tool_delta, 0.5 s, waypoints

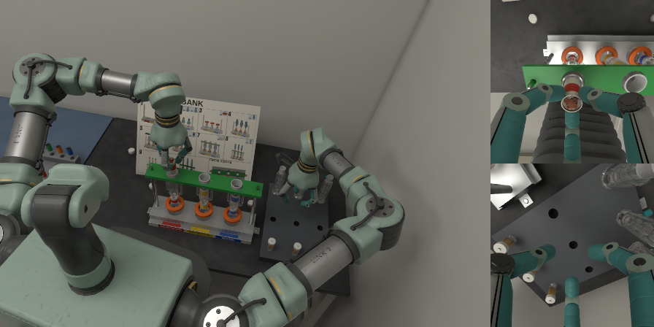R 247 857 647, -1 100 1, 93 0 36, 44, tips 0 -30 146, 26 15 146, -26 15 146. L -133 732 653, 0 100 0, 93 0 36, 19, tips 0 17 146, 16 -9 146, -16 -9 145. Base. Camera 1008, 8 74 67, 99 -10 0

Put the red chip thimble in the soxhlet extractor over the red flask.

R500500500500500500499t500500500i499500500m500500500 L501500532500500500485t500494497i491505496m509504496 B500500500
